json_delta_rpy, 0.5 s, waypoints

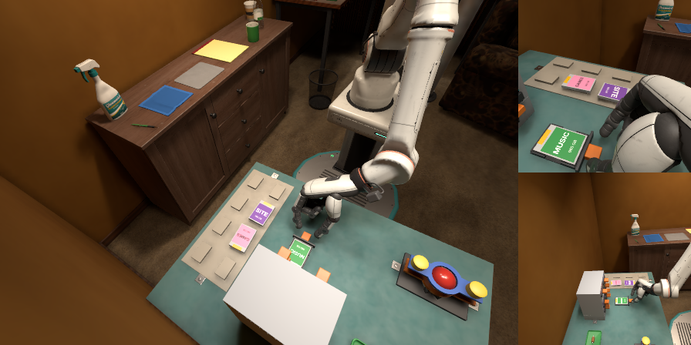R 619 77 40, 50 6 -86, 11 -99 -1, 21, tips 21 37 176, 21 96 178, 9 62 106, -14 57 93, -30 55 84. Base. Camera 939 200 719, -46 -43 -78, -61 79 -7

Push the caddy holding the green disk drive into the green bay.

{"arm": {"position": {"x": 9.1, "y": 1.6, "z": -22.9}, "rotation": {"roll": -0.7, "pitch": -0.2, "yaw": 0.0}, "thumb": {"thumb_x": -0.4, "thumb_y": 0.0, "thumb_z": -0.2}, "index": {"index_x": -0.2, "index_y": 0.5, "index_z": 0.1}, "middle": {"middle_x": -0.1, "middle_y": -0.1, "middle_z": 0.0}, "ring": {"ring_x": 0.0, "ring_y": 0.0, "ring_z": 0.1}, "little": {"little_x": -0.1, "little_y": 0.3, "little_z": 0.2}}}
